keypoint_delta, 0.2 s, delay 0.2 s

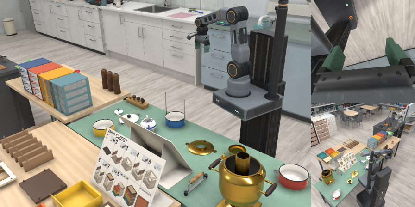R 287 678 2150, 0 100 0, -49 0 87, 94. Base. Camera 1816, -3 45 89, 100 6 0

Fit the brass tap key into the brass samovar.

R500500500 B592494421
